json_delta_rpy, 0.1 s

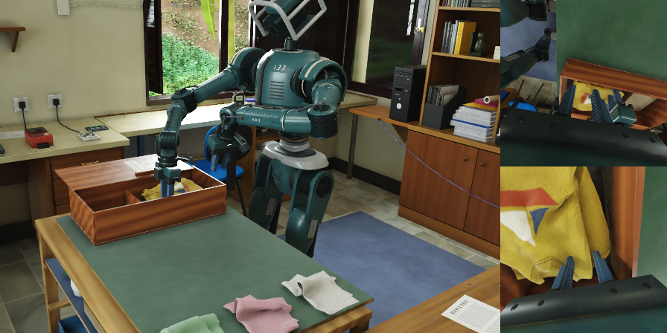R 533 -14 91, 6 0 -100, 0 100 0, 36. L 398 107 221, 0 -35 -94, 100 0 0, 29. Base. Camera 1238 1459 764, -55 -77 -32, -82 57 3

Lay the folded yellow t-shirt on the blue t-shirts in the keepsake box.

{"right": {"position": {"x": -0.1, "y": 0.1, "z": -0.4}}}
